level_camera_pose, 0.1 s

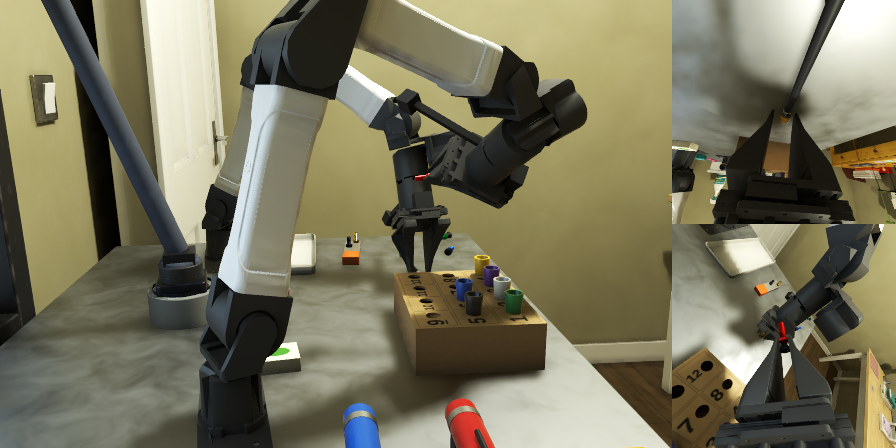R 134 146 881, -23 48 85, 42 -74 53, 12. L 130 326 988, 8 89 -44, 99 -2 14, 25. Camera 340, -1 24 97, 100 3 0
R533536470477548585542426553012 L532582497508589456599498514025

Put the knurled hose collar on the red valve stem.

R533536470478548585542426553002
